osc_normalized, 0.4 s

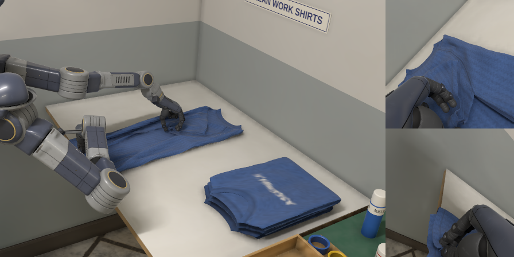R 360 71 820, 5 24 -97, 19 95 24, 0, tips 14 40 125, 24 49 125, 6 50 125, -10 43 56, -22 42 51. L 725 68 822, 2 0 -100, -97 26 -2, 31, tips 15 -24 124, 24 -70 125, 6 -70 125, -10 -40 66, -22 -39 60. Base. Camera -120 -1306 1692, 50 73 -47, 84 -54 7

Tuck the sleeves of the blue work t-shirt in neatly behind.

[0.000, 0.000, 0.000, 0.000, 0.000, 0.000, 1.00, 0.000, 0.000, 0.000, 0.000, 0.000, 0.000, 0.000, 0.000, 0.000, 0.000, 0.000, 0.000, 0.000, 0.000, 0.000, 0.000, -0.002, -0.005, 0.000, 0.000, 0.000, 0.55, -0.001, -0.032, 0.000, 0.000, 0.032, 0.000, 0.000, 0.031, 0.000, 0.000, 0.000, 0.000, 0.000, 0.000, 0.000, 0.000, 0.000, 0.000]
